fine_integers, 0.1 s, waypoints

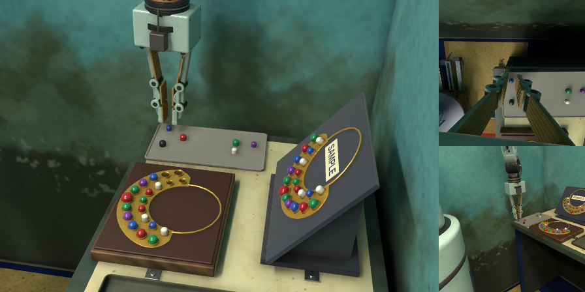R 686 527 48, 0 0 -100, 99 -13 0, 19. Camera 933 -467 639, -11 83 -55, 99 15 3
68624,52689,4832,23579,20732,-17,1932

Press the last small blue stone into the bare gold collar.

68624,52690,3232,23644,20671,68,1928
